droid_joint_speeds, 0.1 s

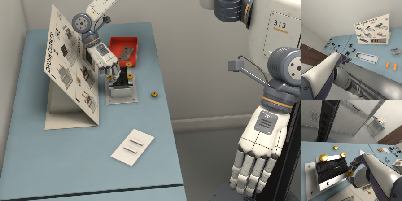R joints 76 108 -111 81 -44 76 55, 211 -605 957, -1 0 -100, 17 98 0, 17, tips 14 30 124, 23 62 125, 6 63 125, -10 42 56, -22 42 51. L joints 94 22 -66 87 59 -98 56, 629 68 1285, 0 0 -100, -100 0 0, 96, tips 15 12 123, 21 -106 124, 4 -106 125, -13 -107 122, -28 -104 102. Torso joints 808. Camera 1237 217 1998, -63 -40 -66, -52 85 -1

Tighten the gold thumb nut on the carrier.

[-0.09, 0.52, -0.10, 0.52, 0.46, -1.23, 1.14, 0.98, 0.000, 0.000, 0.000, 0.000, 0.000, 0.000, 0.000, 0.000, 0.000, 0.000, 0.000, 0.000, 0.000, 0.000, 0.000, 0.00, -0.01, 0.00, 0.00, 0.00, 0.00, 0.00, 0.00, 0.000, 0.000, 0.000, 0.000, 0.000, 0.000, 0.000, 0.000, 0.000, 0.000, 0.000, 0.000, 0.000, 0.000, 0.000, 0.001]
